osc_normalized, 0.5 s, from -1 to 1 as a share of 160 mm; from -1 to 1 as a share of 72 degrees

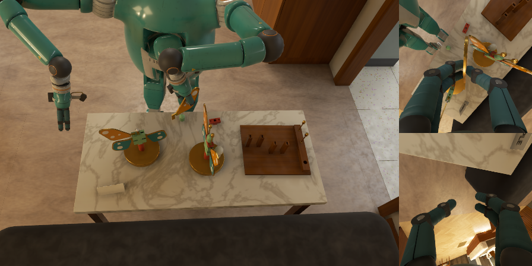R 429 -358 153, 41 -12 -91, 86 40 33, 35, tips 0 -26 145, 12 26 147, -12 25 147. L 380 105 310, -17 19 -97, 76 65 0, 0, tips 0 7 145, 12 -8 146, -12 -8 146. Base. Camera 1024 142 1193, -50 2 -86, -7 100 6

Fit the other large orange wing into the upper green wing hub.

[0.000, 0.000, 0.000, 0.000, 0.000, 0.000, 0.45, 0.000, 0.000, 0.000, 0.000, 0.000, 0.000, 0.000, 0.000, 0.000, 0.159, -0.537, -0.350, 0.011, 0.005, -0.219, 1.00, 0.000, 0.000, 0.000, 0.000, 0.000, 0.000, 0.000, 0.000, 0.000, 0.000, 0.000, 0.000]
